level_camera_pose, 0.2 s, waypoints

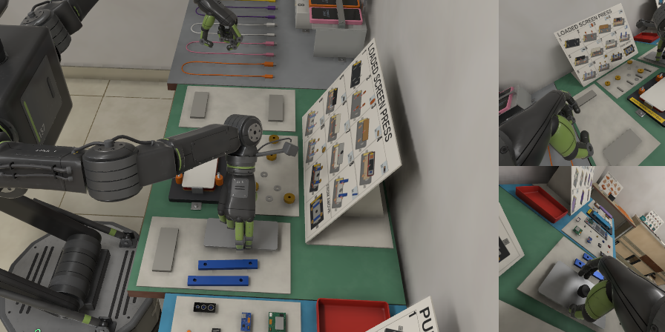R -2 904 664, 0 100 -2, -7 -2 -100, 58, tips 15 12 125, 24 83 125, 7 86 125, -10 42 56, -22 42 51. L -74 781 1168, -8 95 -31, -97 0 25, 22, tips 16 -21 106, 17 -73 107, 6 -43 74, -10 -40 66, -21 -39 60. Base. Camera 934, 1 73 69, 100 -1 0
R500726416500600498493498400058t500500500i500500500m500500500r500500500l500500500 L481695542492595469403500525022t500500500i500500500m500500500r500500500l500500500 B500500500

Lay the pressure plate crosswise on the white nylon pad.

R498717419500600498501498400043t501515498i500495500m500490499 L481695542492595469403500525023t500501499i500499500
